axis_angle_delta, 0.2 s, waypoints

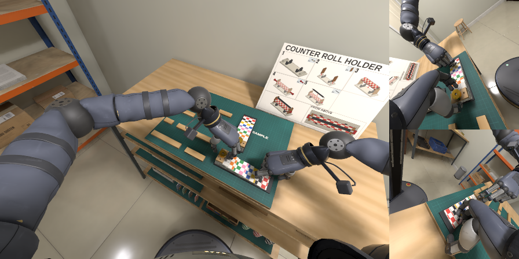R 323 -274 25, 0 2 -100, 8 100 2, 34, tips 15 13 110, 15 80 110, 7 43 74, -10 40 66, -21 39 60. L 411 -120 70, 0 1 -100, 43 90 1, 36, tips 15 -21 124, 24 -72 125, 7 -72 126, -10 -40 63, -22 -40 57. Base. Head -3 51. Camera 125 -3 560, 63 -4 -78, -6 -100 0

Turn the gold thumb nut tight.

right position: 0.0 -0.2 -0.5; rotation: -0.83 0.44 -0.35 1.1; gripper: 3.6; thumb: 0.0 0.0 0.0; index: -0.1 0.4 0.3; middle: 0.0 0.0 0.0; ring: 0.0 0.0 -0.1; little: 0.0 0.0 0.0
left position: -0.1 -0.1 -0.1; rotation: -0.01 -0.01 1.00 36.3; gripper: 3.6; thumb: 0.0 0.0 0.0; index: 0.0 0.1 0.1; middle: 0.0 0.0 0.0; ring: 0.0 0.0 0.3; little: 0.1 0.1 0.3
base: 0.1 0.0 0.0
